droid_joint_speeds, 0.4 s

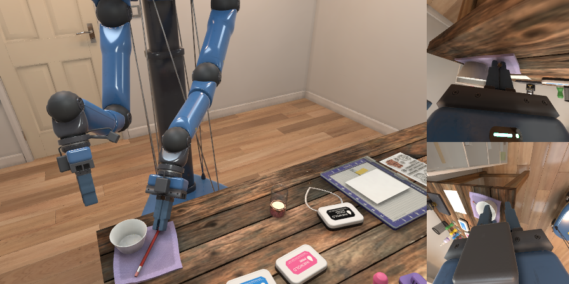R joints 26 25 102 11 -102 61, 593 -421 109, 44 -1 -90, -89 -13 -43, 32. L joints -40 50 31 0 -37 0, 669 -279 22, 55 -45 -71, 64 77 0, 5. Torso joints 601. Camera 1212 -363 558, -80 35 -49, 42 91 -4

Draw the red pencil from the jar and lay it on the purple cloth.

[0.00, 0.00, 0.00, 0.00, 0.00, 0.00, 0.66, 0.00, -0.03, 0.06, 0.00, -0.01, 0.02, 0.74, 0.000]
